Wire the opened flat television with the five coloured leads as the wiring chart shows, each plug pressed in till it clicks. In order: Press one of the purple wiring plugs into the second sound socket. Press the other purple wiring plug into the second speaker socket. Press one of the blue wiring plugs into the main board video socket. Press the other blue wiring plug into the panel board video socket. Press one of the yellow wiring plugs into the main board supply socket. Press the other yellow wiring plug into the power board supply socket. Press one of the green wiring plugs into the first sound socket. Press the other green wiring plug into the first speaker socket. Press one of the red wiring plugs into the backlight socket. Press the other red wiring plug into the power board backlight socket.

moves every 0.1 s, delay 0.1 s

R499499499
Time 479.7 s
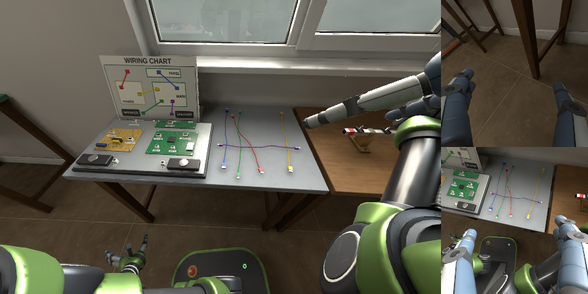C548 R551530298488583555597499523126t500425646i512574647m488574647e616544316 L396693280436552556577540550126t500575645i512426647m488426647e501637241

L500499500
R499496499e500497500 L500497499e500497500
R499492499e500493500 L499493499e500493501
R499488499e500488500 L499488499e499488501
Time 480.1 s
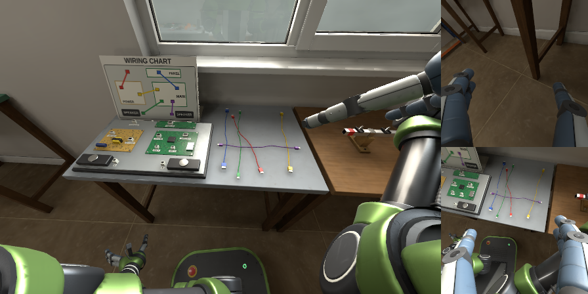C548 R551529298488583555597499523126t500425646i512574647m488574647e616544316 L396693280436552556577541550126t500575645i512426647m488426647e501636241

R499484499e500484500 L499484500e499484500
R499480498e500480500 L499480500e500479500
R499475499e500476500 L500476500e500475500
R499470499e500472500 L500471499e500472500
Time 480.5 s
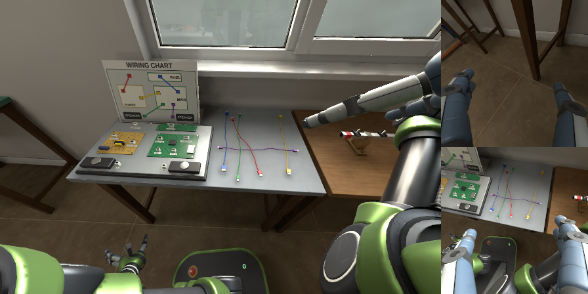C548 R551530298488583555597499523126t500425646i512574647m488574647e616544316 L396693280436552556577541550126t500575645i512426647m488426647e501637240

R499467499e499468500 L500467499e501470500
R499464499e499466499 L499465499e501470500
R499465498e500467499 L499466500e501470500
R499468498e500469499 L499469500e500471500
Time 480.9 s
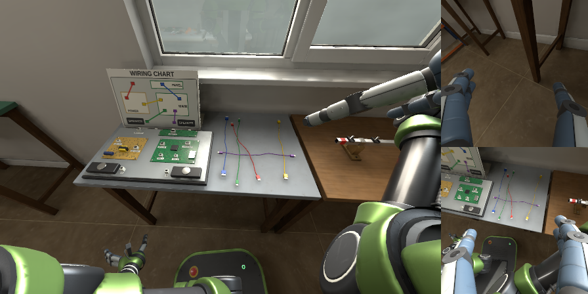C548 R551528298488583554597499523126t500425646i512574647m488574647e615544316 L396692279436552556577541550126t500575645i512426647m488426647e501637241

R499470498e500471500 L500471500e500471500
R499471499e500472500 L500472499e500471500
R499471499e500472501 L500471499e500471500
R499470499e500471500 L499471499e500471500
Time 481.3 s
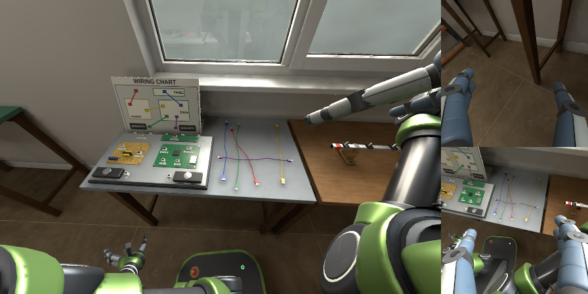C548 R551528298488583554597499523126t500425646i512574647m488574647e616543316 L396692280436552556577541550126t500575645i512426647m488426647e502637240

R499471499e500472500 L499471499e500471500
R499470499e500471500 L499471499e500471500
R499471499e500472500 L500472500e500471500
R499471499e500472500 L500472500e500471500
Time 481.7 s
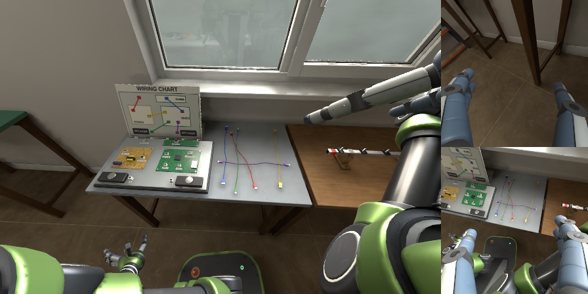C548 R551528298488583555597499523126t500425646i512574647m488574647e615542316 L396692279436552556577541550126t500575645i512426647m488426647e502636241

R498470498e500471500 L500471500e500471499
R498470498e500471500 L499471499e500471500
R498471498e500471500 L499471499e500471500
R499471499e500472501 L499472499e500471500
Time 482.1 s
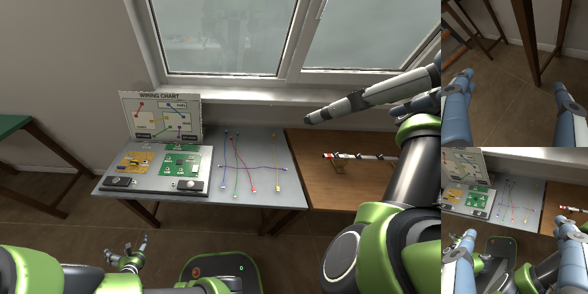C548 R551528298488583555597499523126t500425646i512574647m488574647e615542316 L396692280436552556577541550126t500575645i512426647m488426647e502636241

R499470499e500471500 L499470499e500471500
R499470499e500471500 L499470499e500471500
R499470499e500471500 L500471499e500471500
R499471498e500472500 L500472499e500471500
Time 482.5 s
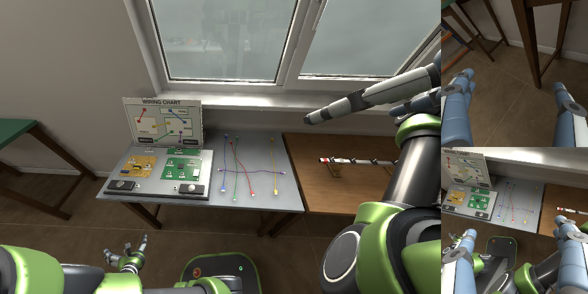C548 R551528298488583555597499523126t500425646i512574647m488574647e615543316 L395691279436552556577541550126t500575645i512426647m488426647e502637241

R499472499e500472500 L500473500e500471499
R499471498e500471500 L499471500e500471499
R499471499e500472500 L499471500e500471499
R499469498e500470500 L499470499e500471500
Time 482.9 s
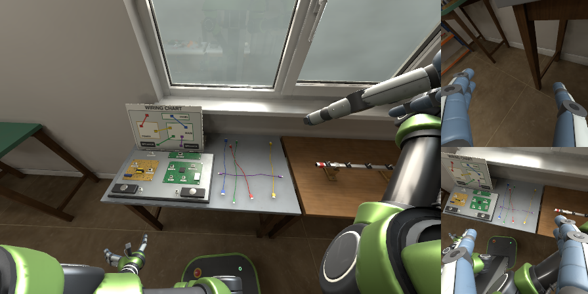C548 R551528298488583554597499523126t500425646i512574647m488574647e615544316 L396692280436552556577541550126t500575645i512426647m488426647e502637240

R499470499e500471500 L499471499e500471500
R499470499e500471500 L499471499e500471500
R498470499e500471500 L500471499e500471500
R498472498e500472501 L500472499e500471500
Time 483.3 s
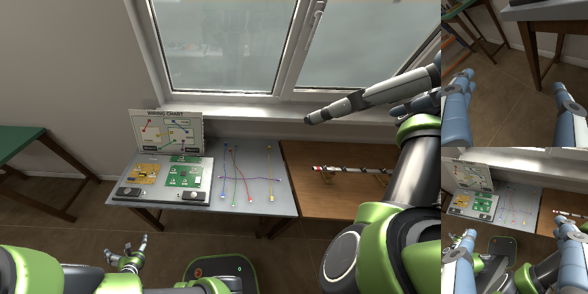C548 R551528298488583554597499523126t500425646i512574647m488574647e615543316 L395692280436552556577541550126t500575645i512426647m488426647e502637240

R498471498e500471500 L500471499e500471500
R499471498e500472500 L499471499e500471500
R499470499e500471500 L499471499e500471500
R499470499e500471500 L499471499e500471500
